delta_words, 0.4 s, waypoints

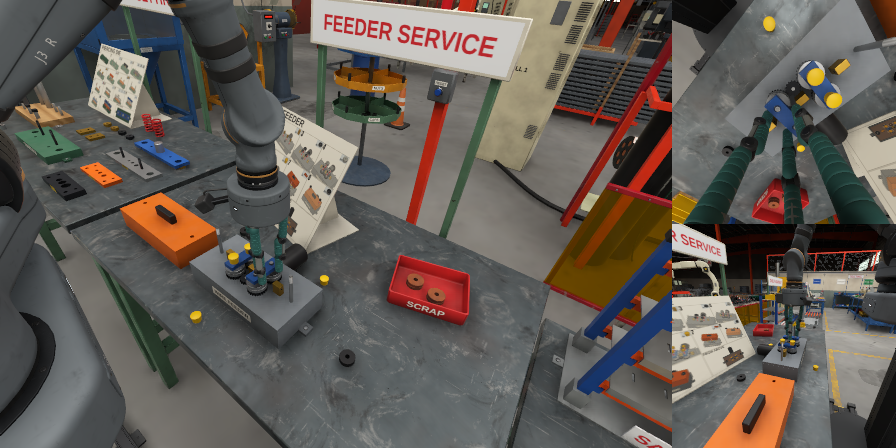R -107 459 457, 0 100 0, -80 0 61, 35. Base. Camera 1385, 4 60 80, 100 -7 0

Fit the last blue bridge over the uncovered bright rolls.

R down 7 tipaway 0 close 11 B500500500
